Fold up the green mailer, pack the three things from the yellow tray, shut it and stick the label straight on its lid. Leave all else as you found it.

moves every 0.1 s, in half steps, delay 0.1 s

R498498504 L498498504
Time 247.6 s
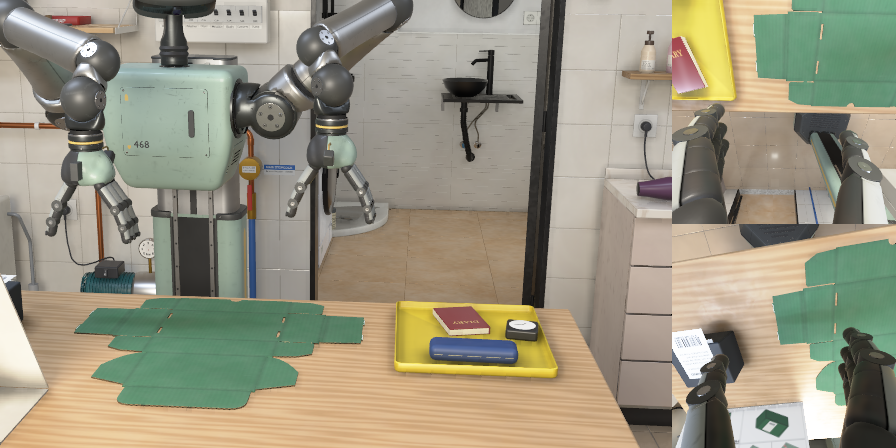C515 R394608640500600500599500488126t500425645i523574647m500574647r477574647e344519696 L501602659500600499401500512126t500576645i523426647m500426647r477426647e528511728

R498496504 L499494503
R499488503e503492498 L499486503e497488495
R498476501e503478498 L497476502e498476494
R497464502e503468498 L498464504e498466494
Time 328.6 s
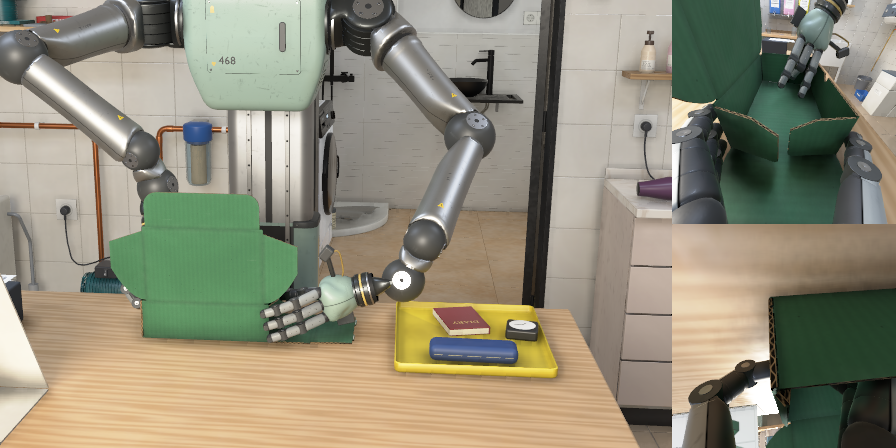C515 R422646638506589455600493499012t500484627i523596635m500514628r477590639e356534673 L478642633404528505505500600126t500580643i523422644m500422645r477424646e567571689

R499512506
Rt500510496m500485493r500498501
R499512506
hold
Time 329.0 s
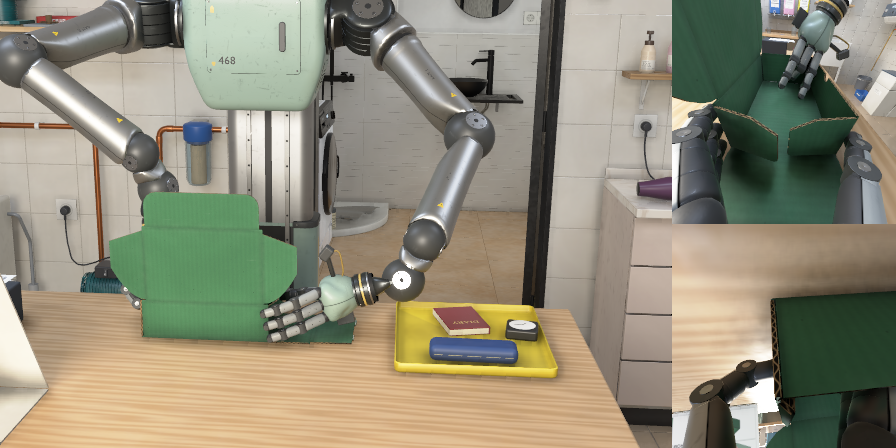C515 R422646638505589454600494499009t500485627i523594637m500513627r477588640e355536674 L478642633404528505505500600126t500580643i523422644m500422645r477424646e567571689

Rt500510495i500499501m500485492r500498502
hold
Rt500511495m500484491r500497502
Lt500495502i500503501
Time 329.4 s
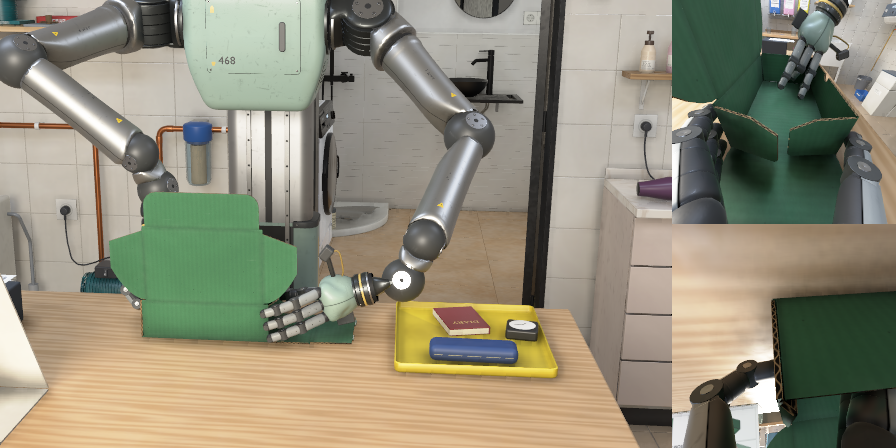C515 R422646638505589454600494499008t500486626i523593637m500512627r477586641e355536674 L478642633404528505505500600126t500580643i523422644m500422645r477424646e567571689

Rt500512494i500498501m500483490 L495498503499498498500t500498501i500501501
Rm500482490r500498501 L489498505500500496500t500501500i500499500
L487496506m500499500r500499500
Rt500513494i500501499m500481489r500498501 L485494507498502497500t500501499i500500499m500499499r500498499
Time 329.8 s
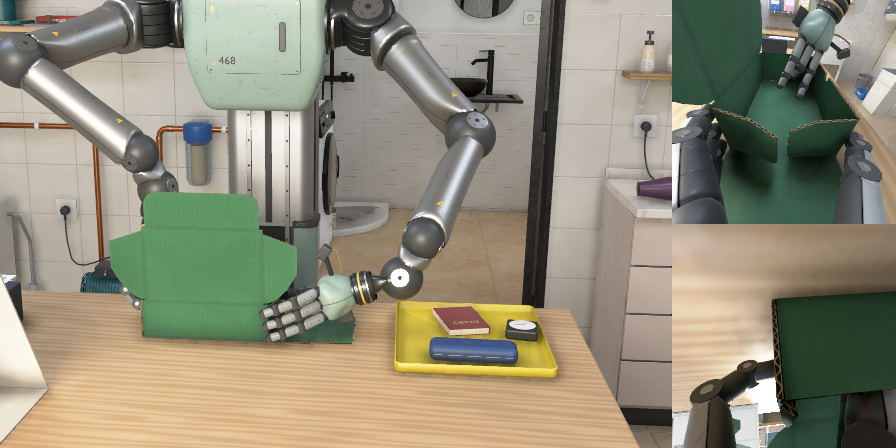C515 R422646638505589454600494499007t500486626i523589640m500511627r477583643e355536674 L477642633405529505505500600126t500581643i523420643m500422645r477424646e567571689

L511492510498498497500m500499499
Rt500514493i500503498m500481488r500498501 L543486511499492498500t500501498i500499499m500498498r500497498
R502508506500498500500t500515492m500478486r500498501 L564482511500488500500t500505496i500495496m500494495r500493495
L569482511500488500500t500508494i500491493m500491494r500491493
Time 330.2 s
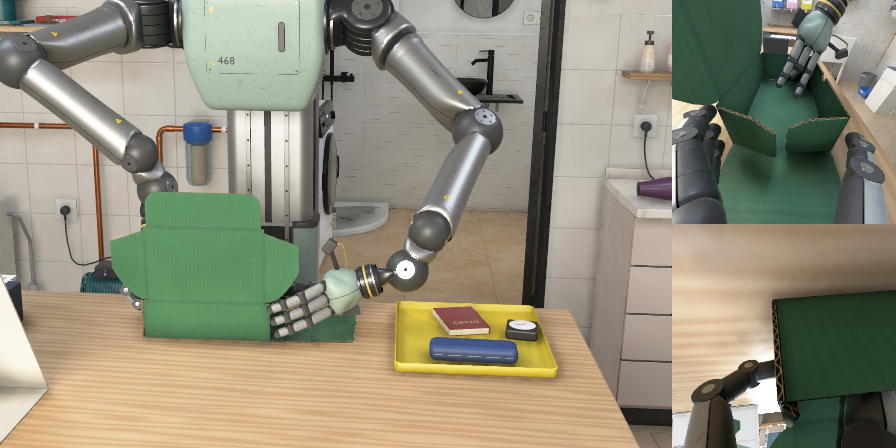C515 R422647638505589454600494500006t500487626i523587642m500511627r477582643e355536674 L482640634405531502502501600126t500582642i523419642m500420643r477421644e572570692

Rt500515491i500502498m500477485r500497501 L568484509500488500500t500510493i500488492m500490493r500489492
R500508504 L565484508500488500500t500511492i500487492m500489493r500489492
L543488508500492500500t500512491i500486492m500489493r500488493
Lt500512490i500490494m500488492r500487492
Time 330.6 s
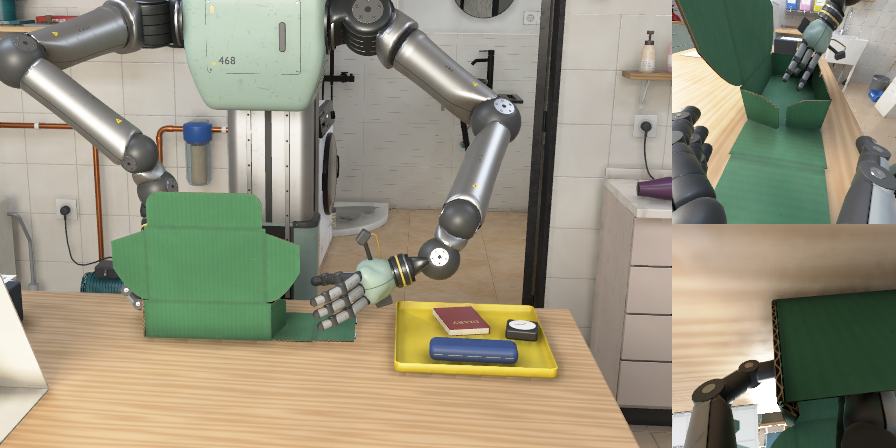C515 R422647639505589454600494500004t500488626i523585642m500510627r477579645e355536674 L496637636405531493493501600126t500592634i523406634m500408636r477409636e582566702

Lt500509492m500491494
hold
hold
hold
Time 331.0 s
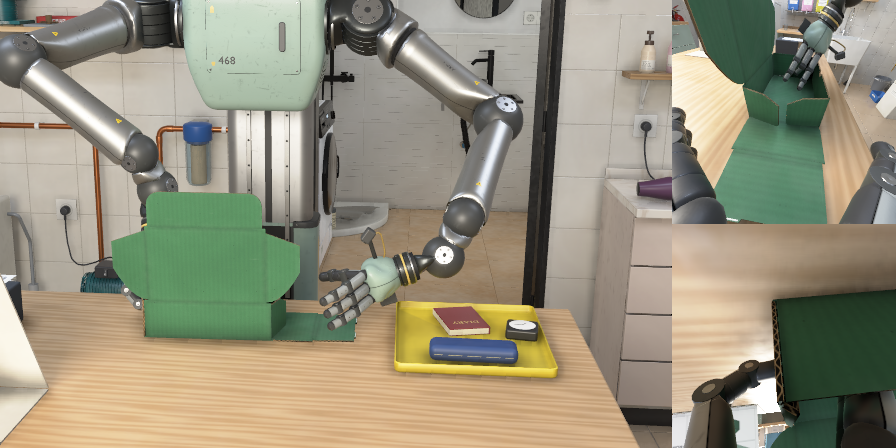C515 R422647639506589454600494500004t500488626i523585642m500510627r477578645e355536674 L497637636405531493492501600126t500602626i523398629m500398629r477398629e583565703

Lm500501501
Lt500495505m500506505
Lt500486512m500516511
Lt500477517m500524515
Lt500477516i500500501m500523514r500500501
hold
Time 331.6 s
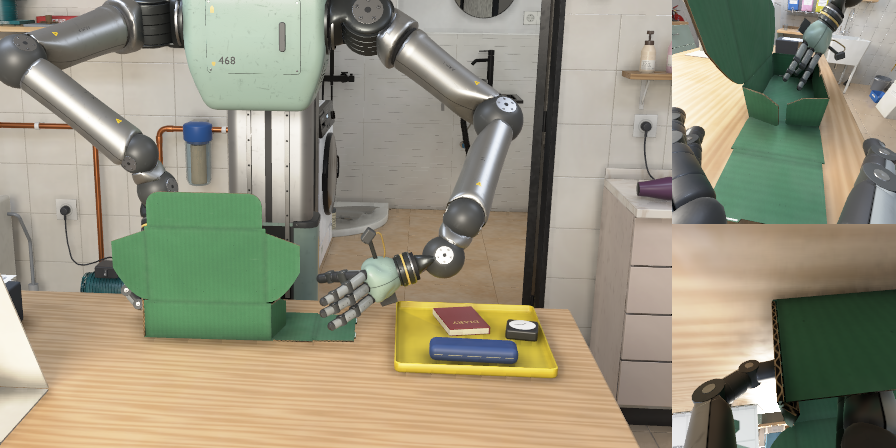C515 R422647639506589454600494500004t500488626i523585642m500510627r477578645e355536674 L497637636405531493493501600126t500593634i523398629m500411638r477398629e583565703

Lr500500501
Lm500503501
hold
L502492503491504496500t500496500m500503500r500499499
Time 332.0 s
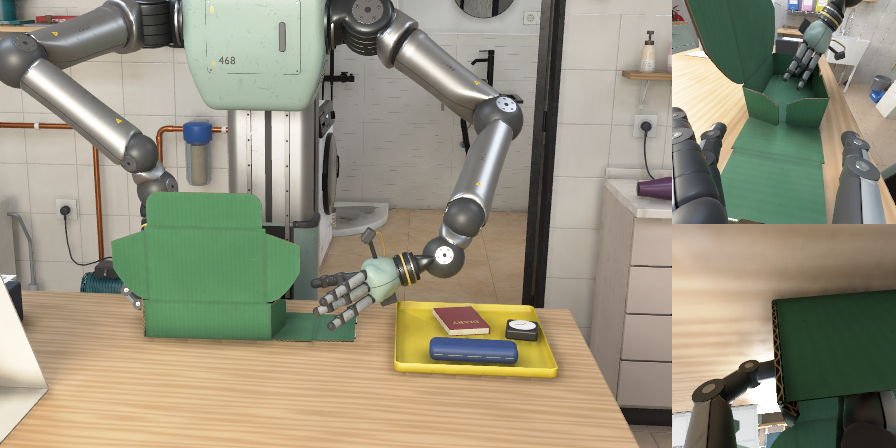C515 R422647639506589454600494500004t500488626i523585642m500510627r477578645e355536674 L497637636405531493493501600126t500577645i523397629m500426647r477398630e583565703

L513478509471514488500t500493500m500506500
L520466513453522478500t500491500m500509500
L521462515446526475500t500490500m500510500
L517462515446528475500t500490500m500511500
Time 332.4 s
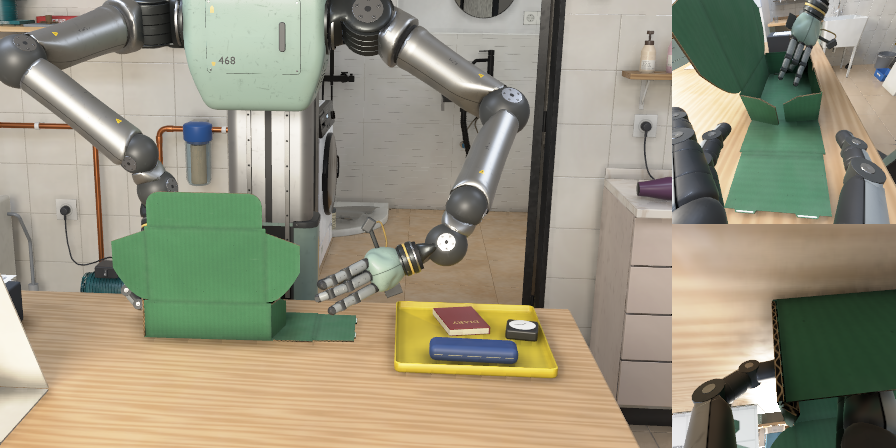C515 R422647639506589454600494500004t500488626i523585642m500510627r477578645e355536674 L500633637408538494503521598120t500570645i523398629m500432647r477399631e587559704

L512462511446528475500t500492500m500511500
L505466508450528477500t500493500m500511500e518456498
L498472504454534480500t500494500m500511500
L493478500459540481500t500494499m500511499
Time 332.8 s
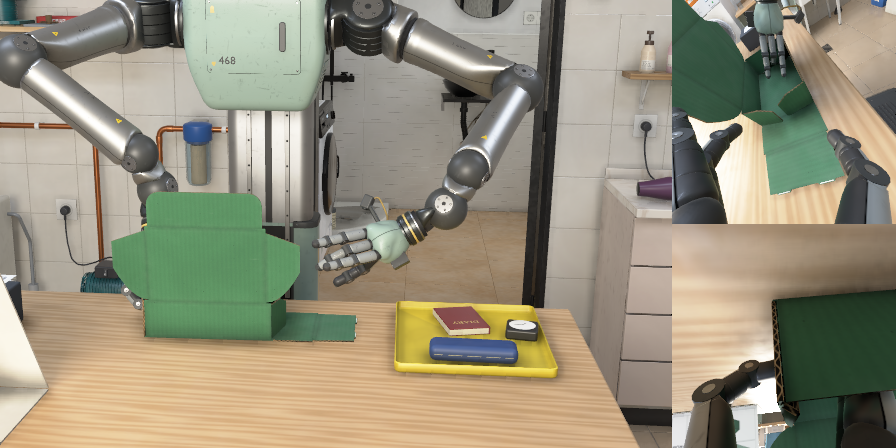C515 R422647639505589454600494500004t500488626i523585642m500510628r477578645e355536674 L503626640415553495529554579097t500560646i523398630m500445647r477399631e593548705

L489480498462542482500t500493499m500511495
L486480497459542481500t500492499m500511490
L485480498459540481500t500492500m500511487
L483482499462540482500t500491497m500510488
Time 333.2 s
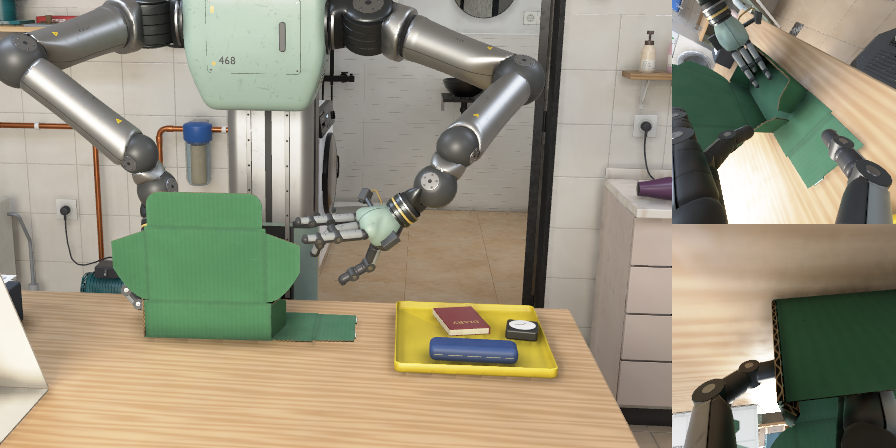C515 R422647639506589454600494500004t500488626i523585642m500510627r477578645e355536674 L501622639423564501557568546075t500553645i523398630m500460642r477399631e592544699

L480484499462540482500t500491494m500510493
L472486497465536482500t500490491m500509497
L454486494475528487500t500491488m500503499
L431486492485520491500t500490489m500504500
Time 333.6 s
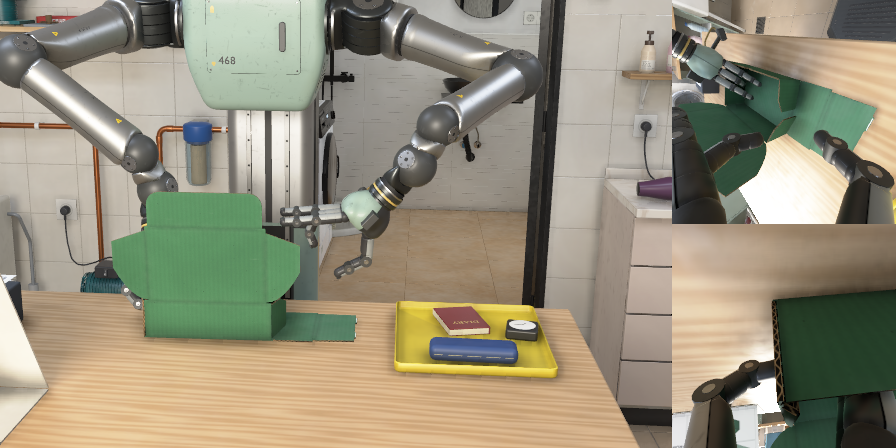C515 R422647639506589454600494500004t500488626i523585642m500510627r477578645e355536674 L497619639433574503574566507052t500542640i523398630m500472631r477399631e589542694

L415492490494512494500t500490492m500502500
L406498491498508497500t500492496e440514436
L402500491500506496500t500495500
L404500490498504494500t500502503m500507497r500499499
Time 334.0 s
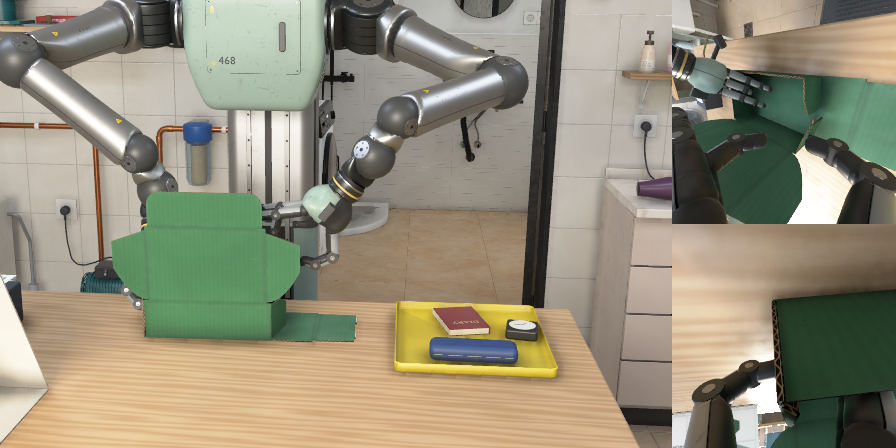C515 R422647639506589454600494500004t500488626i523585642m500510627r477578645e355536674 L480617636437578505577563494037t500530629i523398630m500475631r477399631e579545682

L404500490499504491500t500497501m500501500r500498498
L403500489499504487500m500499500
L404500488498504485500m500497501
L406502487498502485500t500498499
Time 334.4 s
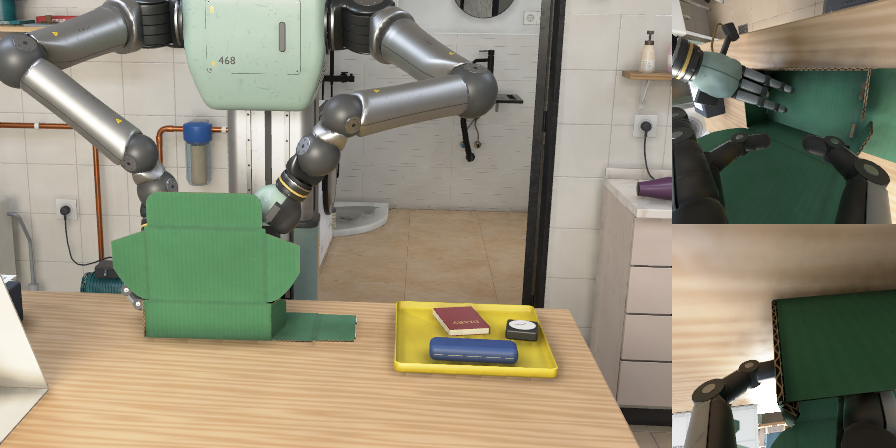C515 R422647639506589454600494500004t500488626i523585642m500510627r477578645e355536674 L459618634443582507581557490032t500528630i523398630m500478630r477399631e561547669

L406502487498502485500e387486449
L404504488499502487500e385482457
L407508488497502492500
L409510487
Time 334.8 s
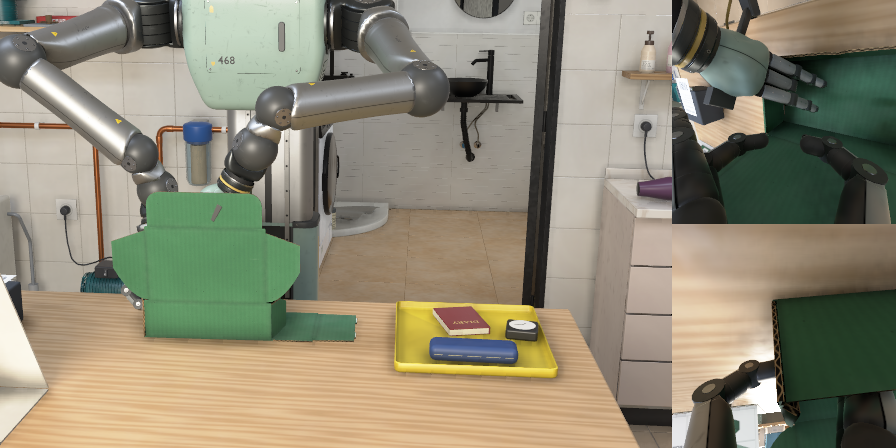C515 R422647639506589454600494500004t500488626i523585642m500510627r477578645e355536674 L438619630452588507587548488032t500526629i523398630m500476630r477399631e538545658

L408512485
L420518490
L446530497
L472532501
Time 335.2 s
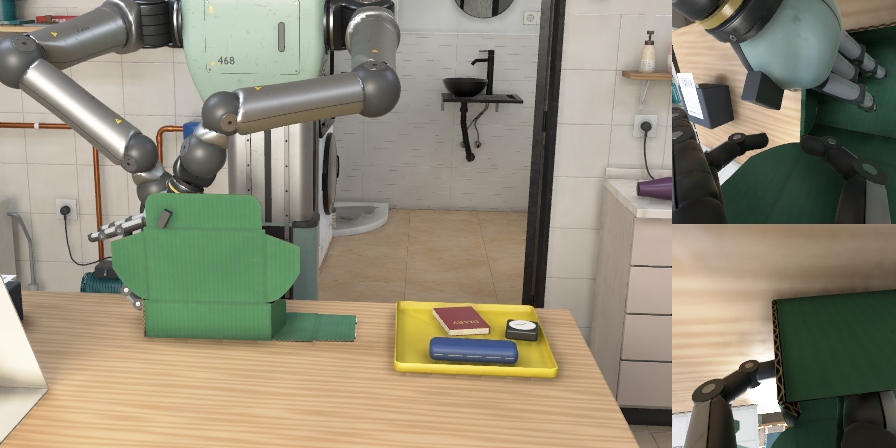C515 R422647639506589454600494500004t500488626i523585642m500510628r477578645e355536674 L419622627453588507587547487032t500526629i523398630m500476630r477399631e517545656

L492520503
L501504502
hold
hold
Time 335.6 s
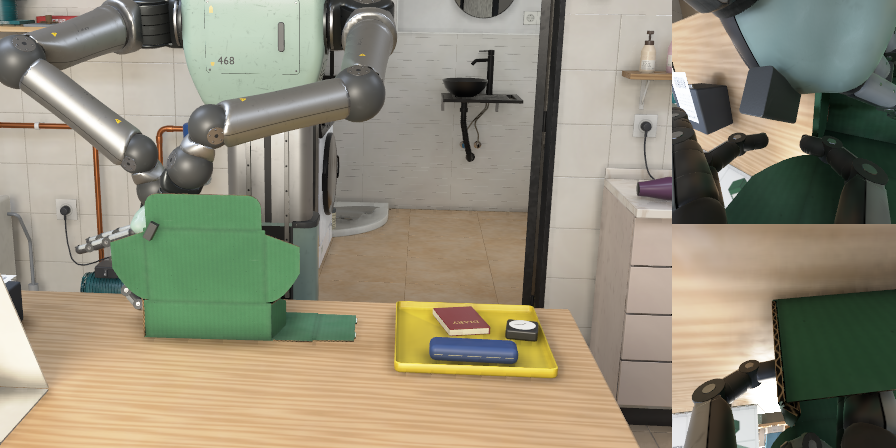C515 R422647639506589454600494500004t500488626i523585643m500510628r477578645e355536674 L415627627453588507587547487032t500526629i523398630m500476630r477399631e512548657

hold
hold
L503498501
hold
L503498501
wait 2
L503504501
L502510503
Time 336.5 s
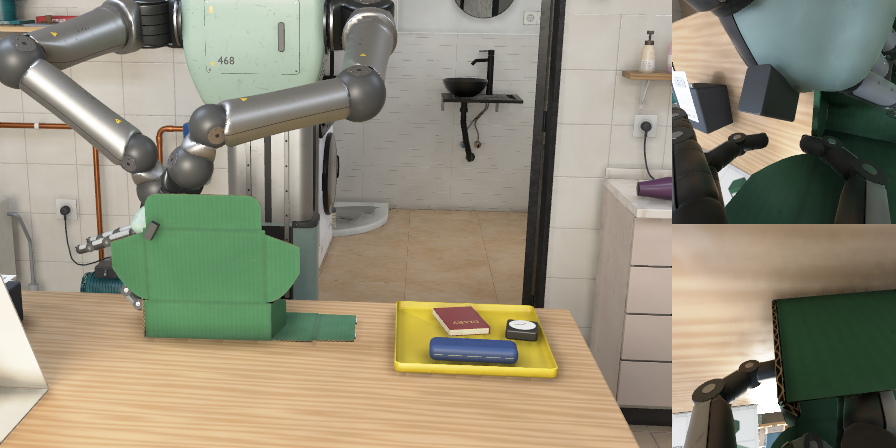C515 R422647639506589454600494500004t500488626i523585643m500510628r477578645e355536674 L415627627453588506587547487032t500526629i523398630m500476630r477399631e512548657

L503514505
L503514505
L503514505500498500500
L503514505
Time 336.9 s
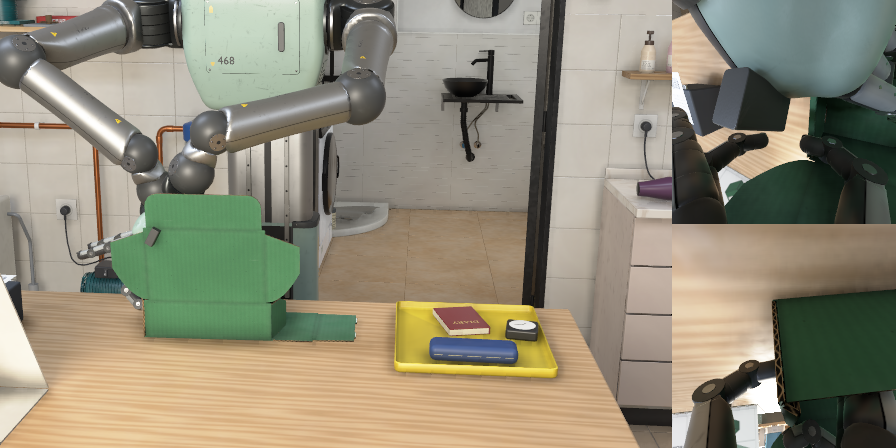C515 R422647639506589454600494500004t500488626i523585643m500510628r477578645e355536674 L415629627453588506587547487031t500525628i523398630m500476630r477399631e512549657

L503518505
L502520506
L500518507t500504504
R502508503 L500516507503500501500t500506505
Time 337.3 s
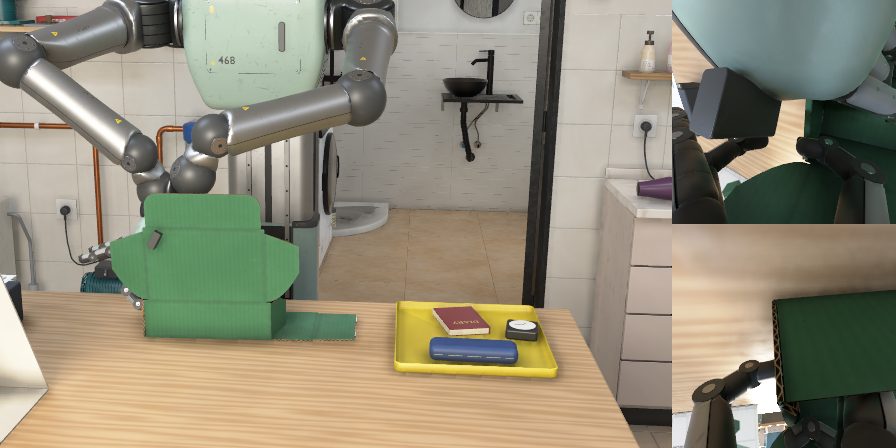C515 R422647639506589454600494500004t500488626i523585642m500510628r477578645e355536674 L416631627454589505588547488027t500521625i523398630m500476630r477399631e513550657

Lt500507506
Lt500509507
Rt500513493m500479486r500499501 Lt500510508
R503510505t500510495i500503498m500483490 Lt500511508
R502510506t500508496m500486492 Lt500512509
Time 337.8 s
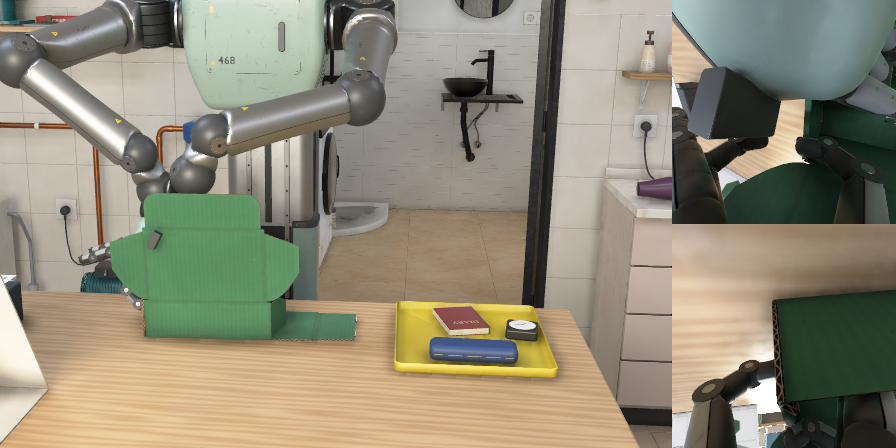C515 R422647639506589454600493500004t500488626i523585642m500510628r477578645e355536674 L416631627454589505588546488027t500521625i523398630m500476630r477399631e512550657

R503512508t500507498m500489494 Lt500513509
Rt500506498m500490495 Lt500514509
R504512510t500505499m500492496 Lt500515509
R502512511 Lt500515509
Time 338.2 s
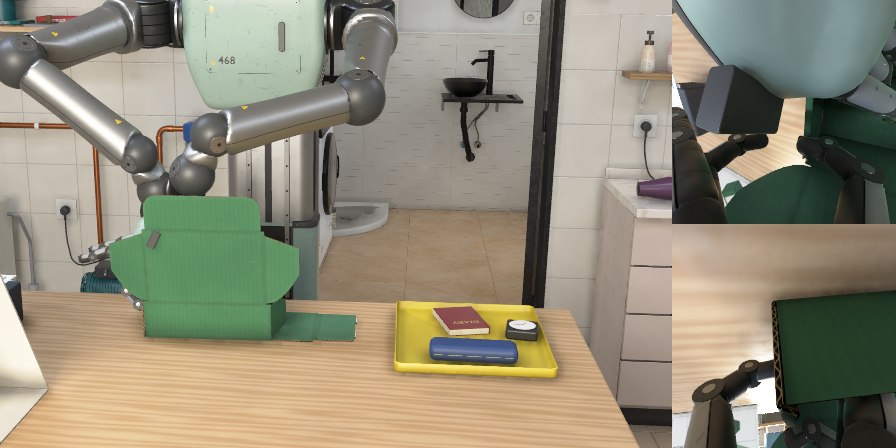C515 R422647639506589454600493500004t500487627i523585642m500510628r477577646e355537674 L416631627454589505588546488028t500522627i523398630m500476630r477399631e512550657

R503512512t500504499i500503498m500493497 Lt500516509
R503512512m500494497 Lt500516509
R503512512
Ri500503498 Lt500516508
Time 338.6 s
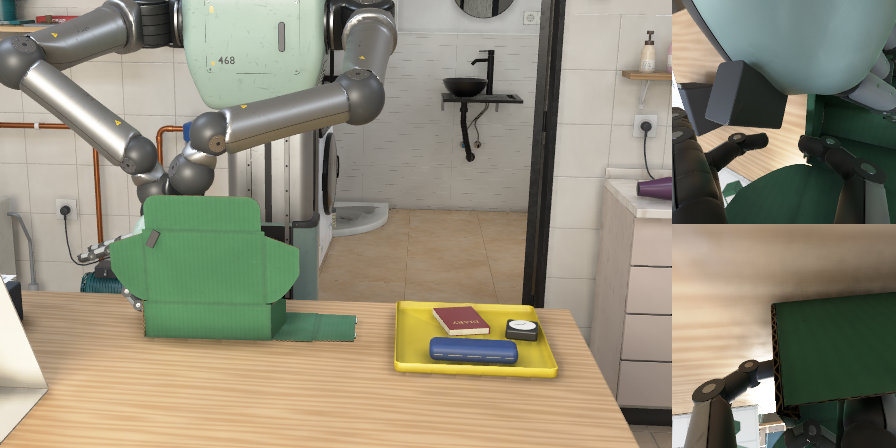C515 R422647639506588454600493499004t500487627i523585642m500510628r477577646e354537674 L416630627454589505588546488030t500524628i523398630m500476630r477399631e512549657

Lt500516508
hold
Rm500495498 L502522506
Lt500516507
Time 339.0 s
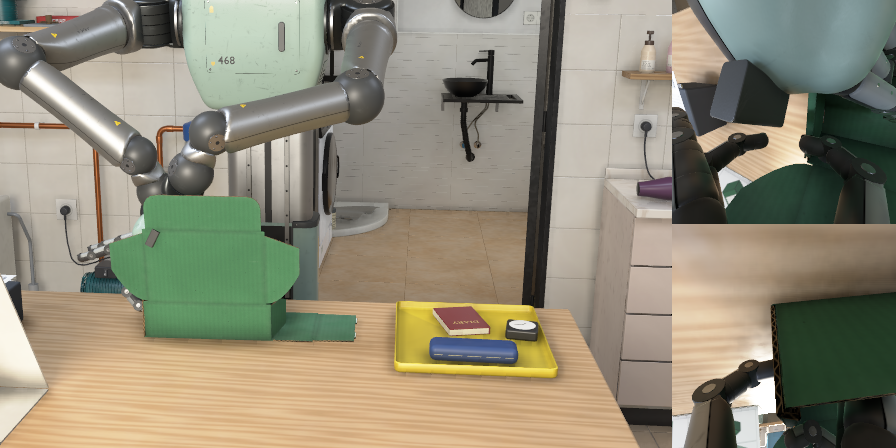C515 R422647639506588454600492499005t500487627i523586642m500510628r477577646e354537675 L415630627455589505588546488031t500525629i523398630m500476630r477399631e512549657

L502524506
L502528506t500516507
L502530506
L502532506
L502534506
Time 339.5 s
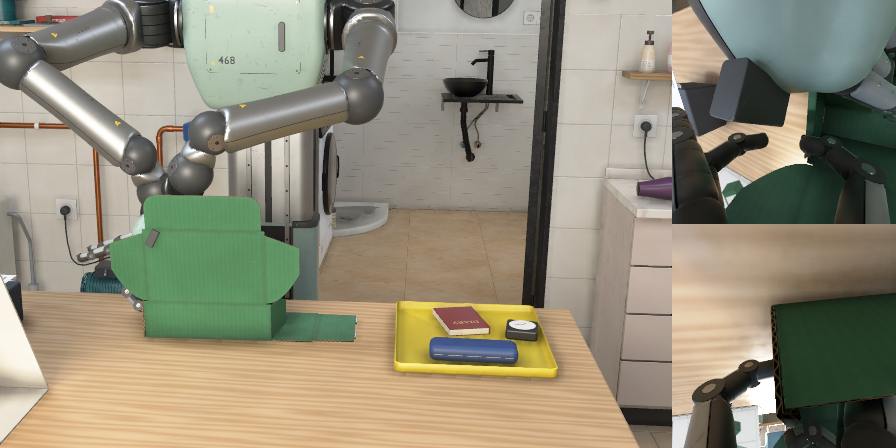C515 R422647639506588454600492499005t500487627i523586642m500510628r477577646e354537675 L415630627455589505588546488031t500525629i523398630m500476630r477399631e511549657

L502536506
Lt500517508
hold
hold
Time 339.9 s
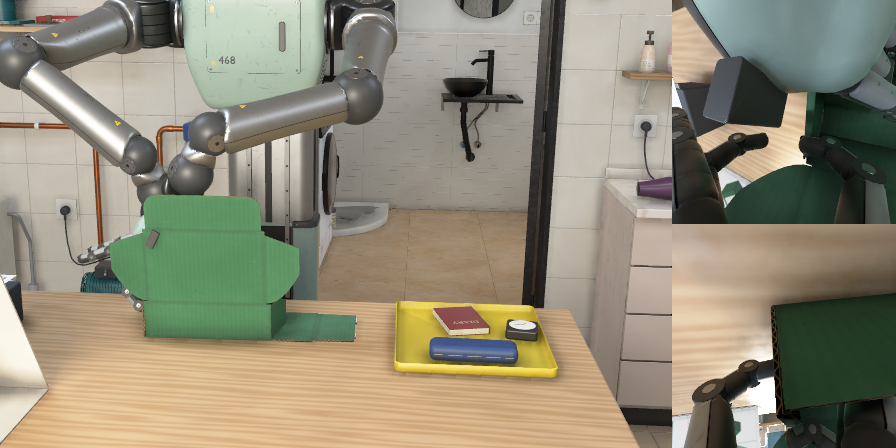C515 R422647639506588454600492499005t500487627i523586642m500510628r477577646e354537675 L416631627455589505588545488030t500524627i523398630m500476630r477399631e511549657

L502534506t500518509
L500538507
L500540507t500519509
L500540507
L500542507t500520510
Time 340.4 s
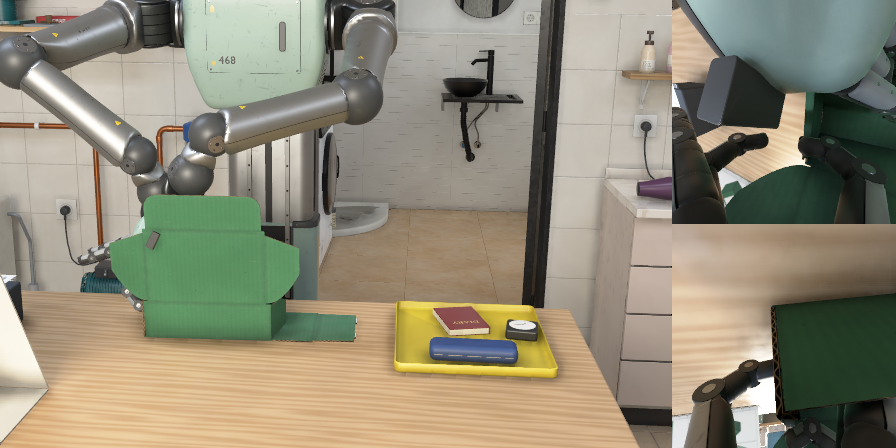C515 R422647639506588454600493499005t500487628i523586642m500510628r477577646e354537675 L416631627455589505588545488029t500523626i523398630m500476630r477399631e511549657

L500544507t500521510
Lt500522511
Lt500523512
hold
Lt500524512
Rt500506498i500503498m500492496r500502499 L500536507t500525512
Rt500510494i500504497m500486490r500503498 L504518507t500526512
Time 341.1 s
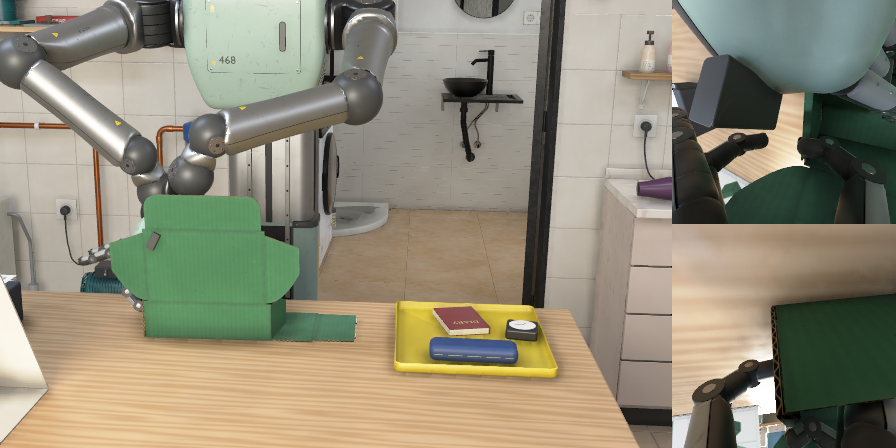C515 R422647639506588454600492499005t500487627i523586642m500510628r477577646e354537675 L416631627455589505589545488029t500523625i523398630m500476630r477399631e511550657

Rt500513493i500503498m500482488r500502499 L510494508t500526512
Rt500514492m500480487 L519476507
Ri500502499r500499501 L526464507e539486494
L543454515t500494498e558480494
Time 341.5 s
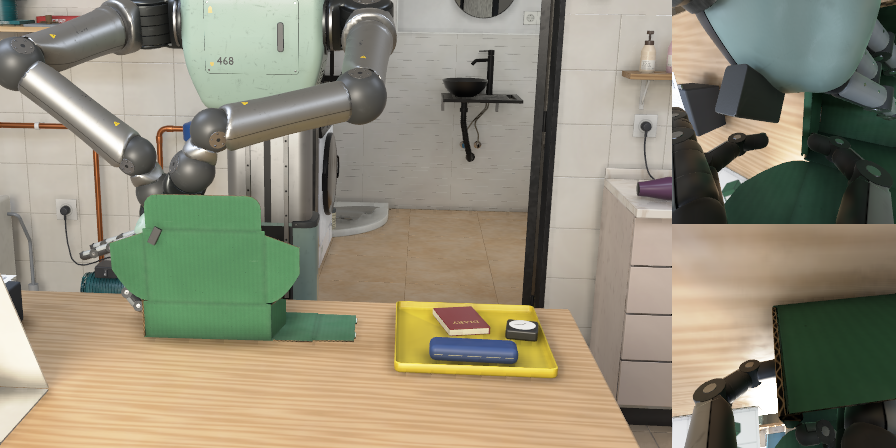C515 R422648639507589454600492499004t500488627i523588641m500510628r477580644e354537675 L417629628455589506588545488046t500540635i523398630m500476630r477399631e514549657

L568454525t500483493e580484499
L580460529t500481493
R505510508504500502500 L579468528
R504510507513500506500 L584480520502498499500t500493497
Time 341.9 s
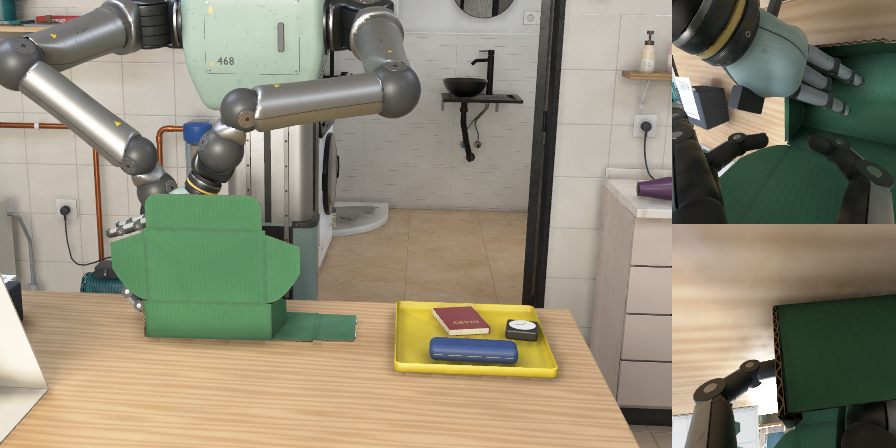C515 R422648640506589454600493500004t500488627i523589640m500510628r477579645e354537674 L430619632454588506588547488039t500532632i523398630m500476630r477399631e530545657

R503510508524500511500 L586492512501496497500
R503512508529502512500 L587498506501494497500
R503512508527502513500 L586498504501492497500
R501512509527502513500 L587498506500492496500
